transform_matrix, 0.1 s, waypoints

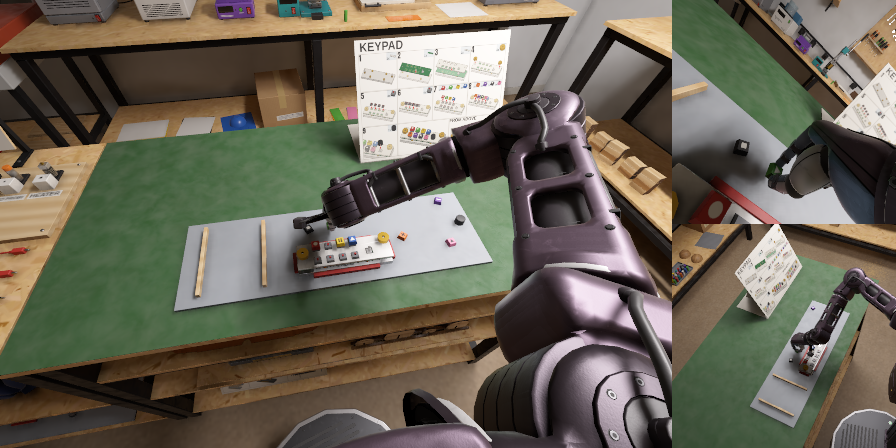R 508 -189 39, 5 -1 -100, 96 -27 5, 5, tips 12 25 105, 14 49 107, 6 37 58, -8 34 53, -18 33 47. Base. Head -24 52. Camera 121 -33 558, 57 -25 -78, -40 -92 0
matrix: 0.268 0.962 0.048 0.508 0.964 -0.267 -0.012 -0.189 0.002 0.049 -0.999 0.039; gripper: 0.005; thumb: 0.012 0.025 0.105; index: 0.014 0.049 0.107; middle: 0.006 0.037 0.058; ring: -0.008 0.034 0.053; little: -0.018 0.033 0.047
base: 0.000 0.000 0.000
head: -0.412 0.900

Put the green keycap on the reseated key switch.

matrix: 0.258 0.965 0.048 0.483 0.966 -0.258 -0.013 -0.176 0.000 0.050 -0.999 0.058; gripper: 0.000; thumb: 0.013 0.037 0.102; index: 0.015 0.037 0.103; middle: 0.006 0.037 0.056; ring: -0.008 0.034 0.051; little: -0.018 0.033 0.046
base: 0.000 0.000 -0.001
head: -0.410 0.901
